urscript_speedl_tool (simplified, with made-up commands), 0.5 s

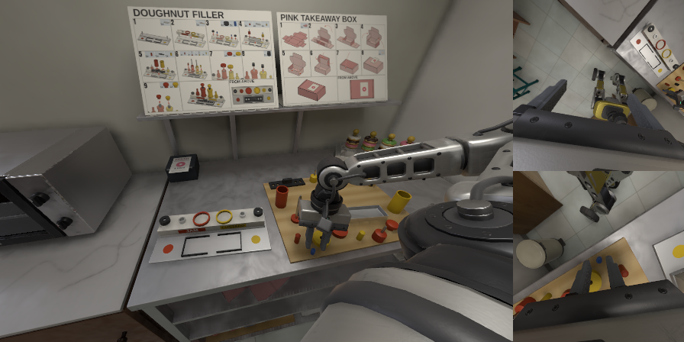R 158 427 255, -3 98 -20, -99 0 14, 27. L -335 17 21, 0 100 0, 79 0 61, 110. Base. Head -38 36. Camera 485, 0 59 81, 100 0 0

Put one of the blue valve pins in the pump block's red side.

right: speedl(in_tool([-0.009, 0.000, 0.044, 0.00, 0.00, 0.00]), a=5)
right: rq_move(191)
left: speedl(in_tool([0.000, 0.000, 0.000, 0.00, 0.00, 0.00]), a=5)
left: rq_move(0)
set_base([0.000, 0.000, 0.000])
set_head([0.00, 0.00])
